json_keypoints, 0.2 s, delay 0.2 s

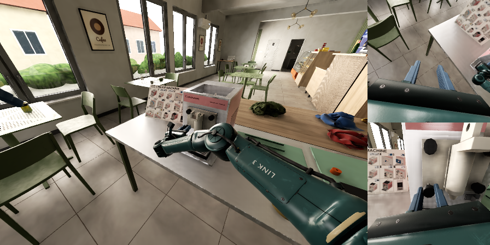R 690 -154 155, 71 -70 0, -68 -69 25, 27. L 510 380 412, 64 0 -77, 0 -100 0, 43. Base. Camera 118 -19 528, 85 -18 -50, -20 -98 0
{"right": {"points": [604.6, -69.3, 154.8, 706.0, -137.5, 149.1, 674.1, -169.7, 161.0]}, "left": {"points": [433.6, 380.3, 504.6, 510.3, 348.9, 412.2, 510.5, 411.9, 412.5]}, "base": [0.0, 0.0, 0.000]}

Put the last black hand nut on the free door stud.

{"right": {"points": [612.0, -76.8, 154.8, 704.2, -154.2, 152.6, 690.6, -168.0, 157.6]}, "base": [-0.1, -0.1, 0.000]}
